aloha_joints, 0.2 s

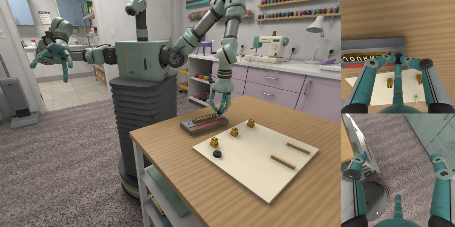R joints 87 63 -45 141 -127 110 -48, 418 -221 1026, 61 31 -73, 10 -95 -31, 142, tips 0 -82 147, 71 41 147, -71 41 147. L joints 2 141 -49 136 -73 34 162, 202 479 848, 0 1 -100, -96 27 1, 13, tips 0 14 146, 13 -7 146, -13 -8 146. Torso joints 227. Base. Camera 946 503 1166, -85 -31 -43, -34 94 -1
[0.031, 2.458, -0.852, 2.371, -1.280, 0.595, 2.824, 0.09, 0.000, 0.014, 0.146, 0.013, -0.007, 0.146, -0.013, -0.008, 0.146, 1.510, 1.097, -0.791, 2.455, -2.225, 1.916, -0.846, 1.00, 0.000, -0.082, 0.147, 0.071, 0.041, 0.147, -0.071, 0.041, 0.147, 0.227, 0.000, 0.000, 0.000]

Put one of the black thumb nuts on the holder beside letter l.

[0.024, 2.456, -0.853, 2.371, -1.287, 0.586, 2.835, 0.00, 0.000, 0.006, 0.142, 0.001, -0.001, 0.140, -0.001, -0.001, 0.139, 1.510, 1.097, -0.791, 2.455, -2.225, 1.916, -0.846, 1.00, 0.000, -0.082, 0.147, 0.071, 0.041, 0.147, -0.071, 0.041, 0.147, 0.227, 0.000, 0.000, 0.000]
